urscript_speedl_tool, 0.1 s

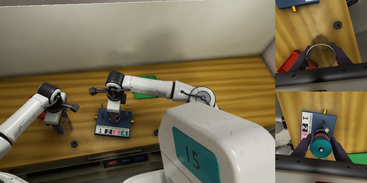R -8 909 441, 0 100 0, 7 0 100, 65. L -232 929 389, 0 100 0, -8 0 -100, 69. Camera 990, 9 85 53, 99 -11 0

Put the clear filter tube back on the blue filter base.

speedl(in_tool([0.000, 0.000, -0.184, 0.00, 0.00, 0.00]), a=5) # right
rq_move(125) # right
speedl(in_tool([0.000, 0.000, 0.000, 0.00, 0.00, 0.00]), a=5) # left
rq_move(124) # left
